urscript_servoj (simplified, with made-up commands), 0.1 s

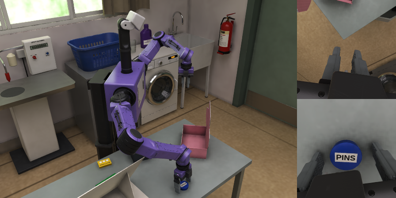R joints 95 73 49 114 -92 -65 96, 404 -353 815, 6 -4 -100, -52 -85 0, 92. L joints 143 57 55 126 -31 -101 1, 388 200 1134, 2 0 -100, -100 0 -2, 24. Torso joints 810. Base. Camera 400 -1347 1889, -15 86 -49, 99 15 -3
right: servoj([1.6546, 1.2764, 0.8569, 1.9824, -1.5987, -1.1408, 1.6767])
right: rq_move(7)
left: servoj([2.4968, 0.9879, 0.9653, 2.1986, -0.5343, -1.7714, 0.0154])
left: rq_move(190)
set_torso([0.810])
set_base([0.000, 0.000, 0.0000])

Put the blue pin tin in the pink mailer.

right: servoj([1.6551, 1.2759, 0.8568, 1.9824, -1.5970, -1.1418, 1.6771])
right: rq_move(73)
